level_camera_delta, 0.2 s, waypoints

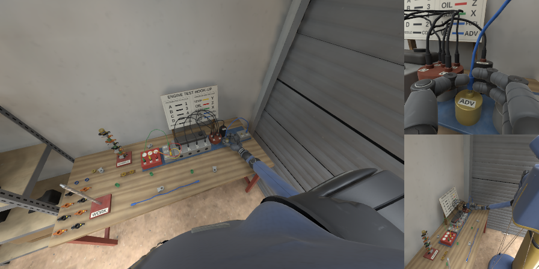R 212 925 788, -56 0 83, 83 1 56, 4, tips 0 -15 159, 15 10 161, -15 13 160. Base. Camera 1011, 0 75 66, 100 0 0

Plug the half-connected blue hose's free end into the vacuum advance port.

R500505500500500500496t500514491i500489493m500490495 B500500500
